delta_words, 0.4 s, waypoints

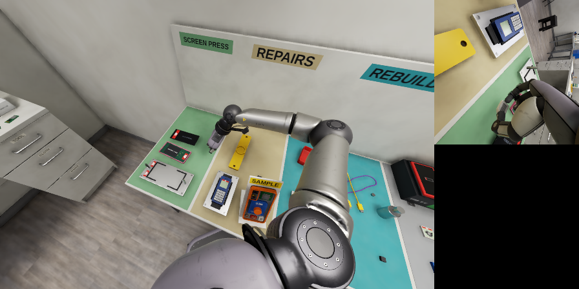R -14 556 385, -18 88 44, -52 30 -80, 11, tips 15 23 91, 15 55 92, 6 37 55, -8 35 49. Base. Head -21 55. Camera 626, 0 82 57, 100 0 0

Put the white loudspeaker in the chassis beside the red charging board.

R right 2 up 1 near 1 tipaway 0 close 11t500503499i500496499m500500500r500500501 B423446441
